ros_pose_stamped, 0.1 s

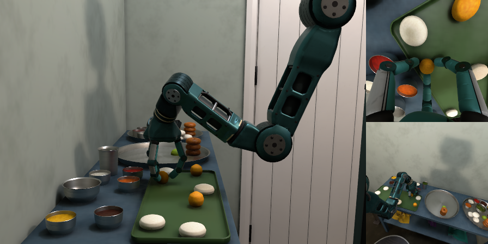R 473 -33 31, 0 0 -100, -64 77 0, 37, tips 0 -28 151, 23 13 151, -23 13 151. Base. Camera 343 953 323, 8 -99 -15, -100 -8 1
pose: {position: {x: 0.4734, y: -0.0332, z: 0.0309}, orientation: {x: -0.342, y: 0.940, z: 0.001, w: 0.001}}
gripper: {position: 0.0372}
thumb: {thumb_x: 0.0000, thumb_y: -0.0281, thumb_z: 0.1509}
index: {index_x: 0.0228, index_y: 0.0132, index_z: 0.1510}
middle: {middle_x: -0.0227, middle_y: 0.0131, middle_z: 0.1507}
base: {forward: 0.0000, left: 0.0000, turn_left: 0.000}

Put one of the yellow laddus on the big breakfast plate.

pose: {position: {x: 0.4735, y: -0.0342, z: 0.0269}, orientation: {x: -0.342, y: 0.940, z: 0.000, w: 0.001}}
gripper: {position: 0.0464}
thumb: {thumb_x: 0.0000, thumb_y: -0.0315, thumb_z: 0.1525}
index: {index_x: 0.0273, index_y: 0.0163, index_z: 0.1528}
middle: {middle_x: -0.0268, middle_y: 0.0160, middle_z: 0.1525}
base: {forward: -0.0002, left: 0.0000, turn_left: 0.000}
